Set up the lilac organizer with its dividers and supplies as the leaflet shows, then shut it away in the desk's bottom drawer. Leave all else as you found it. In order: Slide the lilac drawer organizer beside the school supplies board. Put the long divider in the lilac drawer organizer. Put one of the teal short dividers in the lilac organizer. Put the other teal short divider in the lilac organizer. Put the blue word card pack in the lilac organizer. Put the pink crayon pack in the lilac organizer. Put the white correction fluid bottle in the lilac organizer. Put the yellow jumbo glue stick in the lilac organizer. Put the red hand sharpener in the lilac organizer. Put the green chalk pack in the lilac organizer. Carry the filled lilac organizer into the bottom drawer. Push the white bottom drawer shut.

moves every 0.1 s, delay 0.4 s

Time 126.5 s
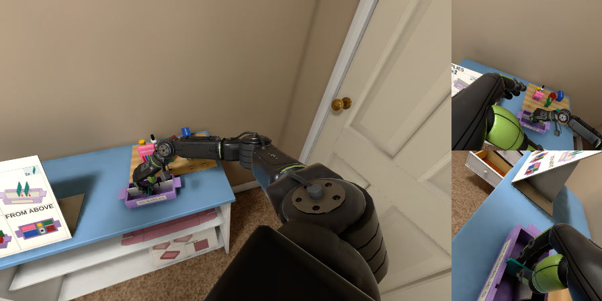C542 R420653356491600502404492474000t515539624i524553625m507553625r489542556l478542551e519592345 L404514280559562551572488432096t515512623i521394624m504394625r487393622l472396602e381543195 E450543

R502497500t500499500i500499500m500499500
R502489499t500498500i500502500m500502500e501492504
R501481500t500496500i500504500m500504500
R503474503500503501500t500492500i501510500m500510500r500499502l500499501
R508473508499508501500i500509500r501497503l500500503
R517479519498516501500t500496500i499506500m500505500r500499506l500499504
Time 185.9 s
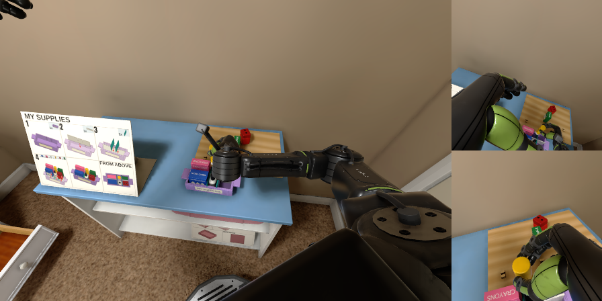C548 R486621358447573543563500577021t515526625i524562626m506563625r490542556l478542551e571597321 L434512316575562522537488408096t515512623i521394624m504394625r487393622l472396602e377540248 E475548

R501520500
R500522498
R501521499e500505497
R501516499
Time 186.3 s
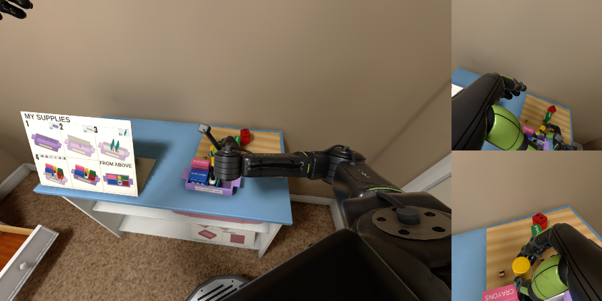C548 R486624359447573542563502577021t515526625i524562626m506563625r490542556l478542551e572597320 L434512316575562522537488408096t515512623i521394624m504394625r487393622l472396602e377540248 E475548

R501509499
R500505497
R500505496
R500506497
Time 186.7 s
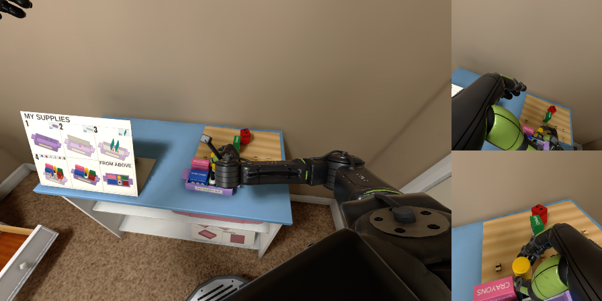C548 R486633358447573542563502577021t515526625i524562626m506563625r490542556l478542551e572599318 L434512316575562522537488408096t515512623i521394624m504394625r487393622l472396602e377540248 E475548

R501508498
R501512499
R501515500
R501515500
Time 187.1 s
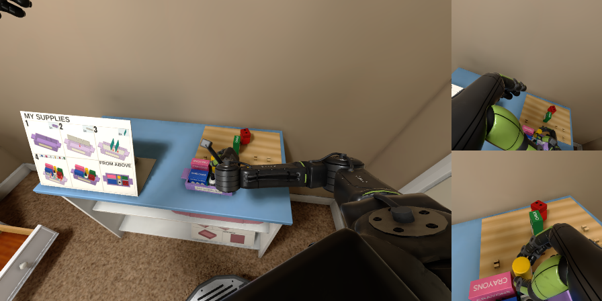C548 R486636358446573542563502577021t515526625i524562626m506563625r490542556l478542551e572601317 L434511316575562522537488408096t515512623i521394624m504394625r487393622l472396602e377540248 E475548

R500512499
R500508499
R500505499e498499501
hold
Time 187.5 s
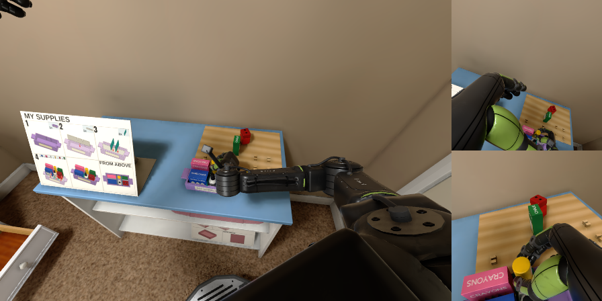C548 R486642358446573542563502578021t515526625i524562626m506563625r490542556l478542551e572603316 L434511316575562522537488408096t515512623i521394624m504394625r487393622l472396602e377540248 E475548

hold
hold
R501499500t501508498i499495498m500497499
R501497500t499500500i500499500m500499500
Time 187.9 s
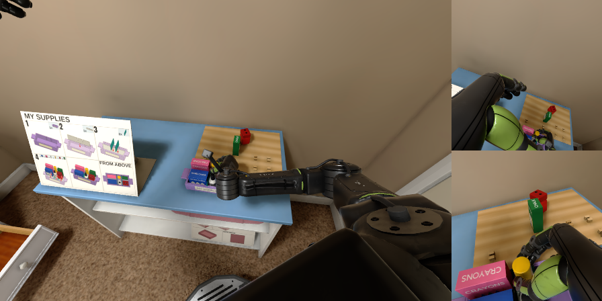C548 R486646358446573542563502578021t515526625i524562626m506563625r490542556l478542551e572604315 L434512316575562522537488408096t515512623i521394624m504394625r487393622l472396602e377540248 E475548

R501490499t500498500i500502500m500502500
R500482500t500496500i500504500m500505500
R503476504499502499500t501492500i500514499m500510500r500499502l500499501
R507475511497504498500t501494500i499512499r501497503l500500503
R516482524494508495500t500499500i499507500r500499506l500499503e497486512
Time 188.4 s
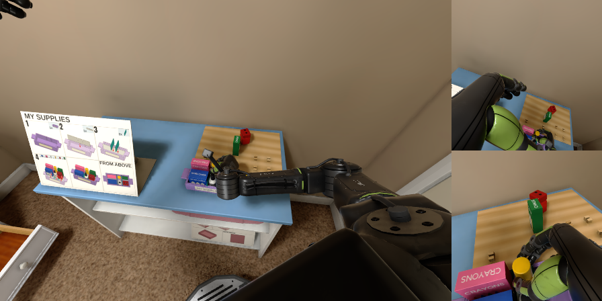C548 R486645358446573542563502578024t514524625i524562626m506563626r490542556l478542551e572604315 L434512316575562522537488408096t515512623i521394624m504394625r487393622l472396602e377540248 E475548

R524492537490513493500i500501500l501498506e495485513
R527497543489515493500t500502500i500499500r500499503e492487512
R527498543489515493500r500500502l500500503e488489512
R528497542489514492500r500500502l500500502e485489513
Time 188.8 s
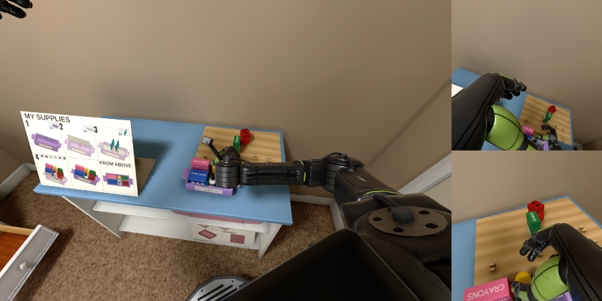C548 R489636362450576542567503575041t515518625i524574626m506573626r490540559l478541553e572601317 L434512316575562522537488408096t515512623i521394624m504394625r487393622l472396602e377540248 E475548

R527496542489514492500r500500502e481488513
R526497541490514493500r500500502e477488513
R525498539490514493500e473487513
R524498537491513493500
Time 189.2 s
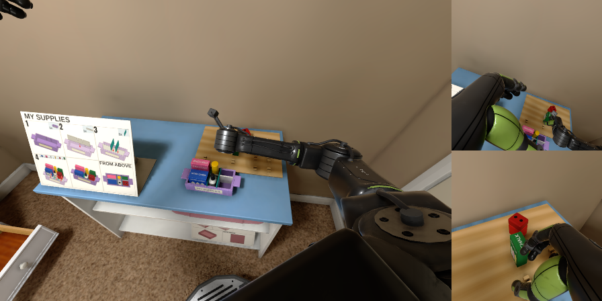C548 R501636380468587537582505557039t515520625i524574626m506574626r490540563l478540558e569595322 L434512316575563522537488408096t515512623i521394624m504394625r487393622l472396602e377540248 E475548

R522498535492512494500
R517499526494509495500
R512498517496506497500
R506498508499503498500
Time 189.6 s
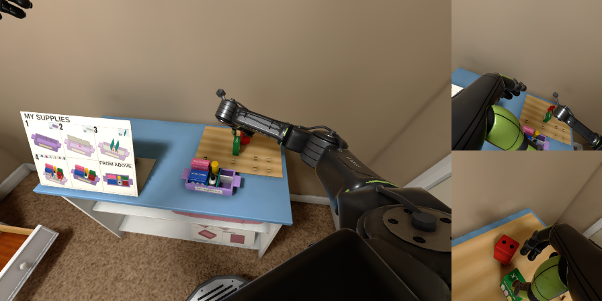C548 R513636398485595527592503539039t515520625i524574626m506574626r490540565l478539559e560590328 L434512316575563522537488408096t515512623i521394624m504394625r487393622l472396602e377540247 E475548

R502498501500501499500
R501499499
hold
hold
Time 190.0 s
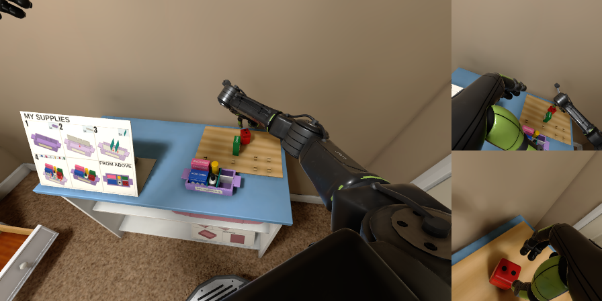C548 R520636409494598519596501527039t515520625i524574626m506574626r490540566l478539559e547584332 L434512316575563522537488408096t515512623i521394624m504394625r487393622l472396602e377540247 E475548

R501507499t500495500i500505500m500505500
R501516500501499500500t500489500i500511500m500512500
R500523501
R500525502501499500500
R501522501
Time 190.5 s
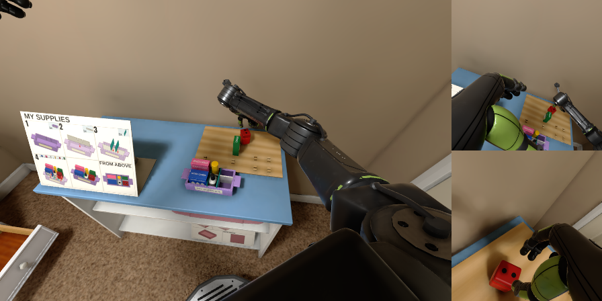C548 R520636409495598519596500527039t515520625i524574626m506574626r490540566l478539559e546584332 L434512316575563522537488408096t515512623i521394624m504394625r487393622l472396602e377540247 E475548

R500516501501500500500i500501500
R500507500
R500501499
hold
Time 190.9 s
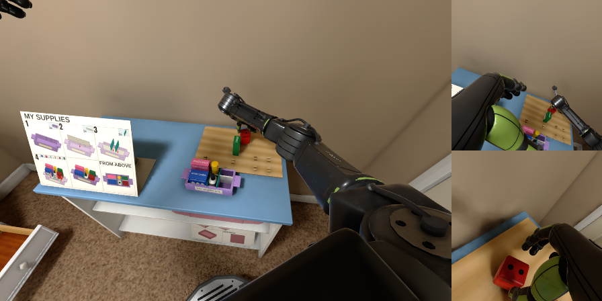C548 R520645410495598520596500528060t515510625i524584626m506585626r490540566l478539559e543587331 L434512316575563522537488408096t515512623i521394624m504394625r487393622l472396602e377540247 E475548

hold
hold
hold
hold
R501498498
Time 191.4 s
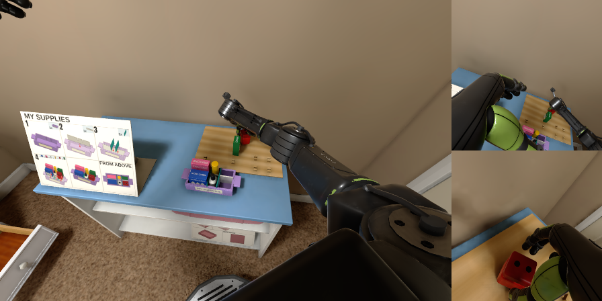C548 R520650411495598521596499528062t515509625i524585626m506586626r490540566l478539559e540588330 L434512316575562522537488408096t515512623i521394624m504394625r487393622l472396602e377540247 E475548

hold
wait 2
Rt500504500i500496500m500495500
hold
Rt500504500i500496500m500495500
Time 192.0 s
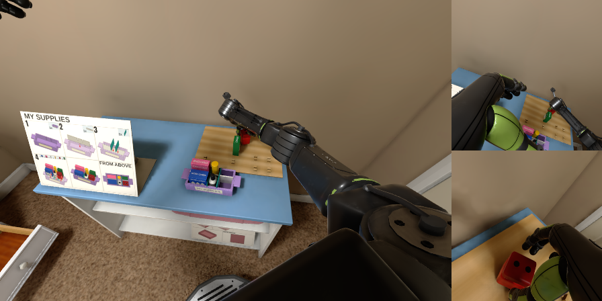C548 R520650411495598521596499528062t515509625i524585626m506586626r490540566l478539559e540588330 L434512316575562522537488408096t515512623i521394624m504394625r487393622l472396602e377540247 E475548

Rt500504500i500495500m500495500
Ri500495500m500495500
Rt500504500i500495500m500494500
Rt500504500i500494500m500494500
Rt500504500i500494500m500494500
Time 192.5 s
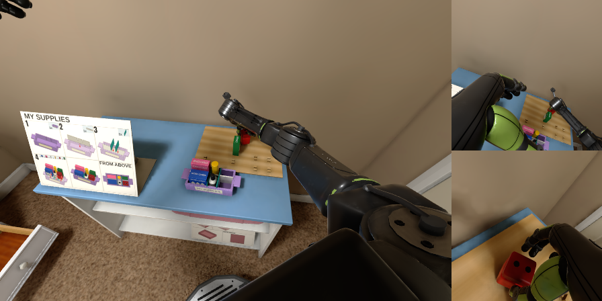C548 R520650411495598521596499528053t515513625i524581626m506580626r490540566l478539559e540588330 L434512316575562522537488408096t515512623i521394624m504394625r487393622l472396602e377540247 E475548

Rt500505500i500494500m500494500
Rt500505500i500494500m501494500
Rt500500499i500494500m500500499
Rt500508498i500496499m500496498
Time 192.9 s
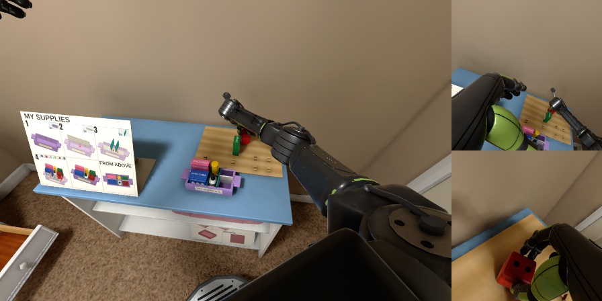C548 R520650411495598521596499528043t515517625i524575626m506574626r490540566l478539559e540588330 L434512316575562522537488408096t515512623i521394624m504394625r487393622l472396602e377540247 E475548

Rt501516497i499494498m500494497r500501498l501500498
Rt502522495i499492497m500491497r500500497
R500493498t502521496r500500497l501500497
R500485498i499490498m499490497r500500497
